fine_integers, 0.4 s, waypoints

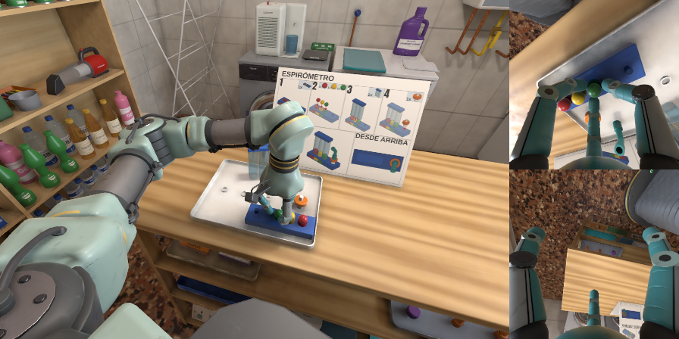R 390 -461 248, 0 0 -100, 0 100 0, 142, tips 0 -82 147, 71 41 147, -71 41 147. L 448 201 49, 0 0 -100, -27 96 0, 26, tips 0 22 146, 18 -11 146, -18 -11 146. Base. Head 33 41. Camera 96 45 513, 64 41 -65, 54 -84 0
39035,-46102,24828,-22,-31410,-29,14210,0,-8183,14668,7070,4080,14674,-7070,4080,14674,44762,20081,4890,4227,-31114,15,2598,0,2153,14633,1759,-1051,14608,-1805,-1063,14649,0,0,0,5701,7089

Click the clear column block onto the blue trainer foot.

39010,-46029,24862,-23,-31417,-17,14210,0,-8180,14669,7068,4079,14675,-7068,4079,14675,44762,20081,7390,4362,-31093,-34,2917,0,2253,14633,1912,-1117,14603,-1919,-1150,14645,33,-77,-11,5675,7091
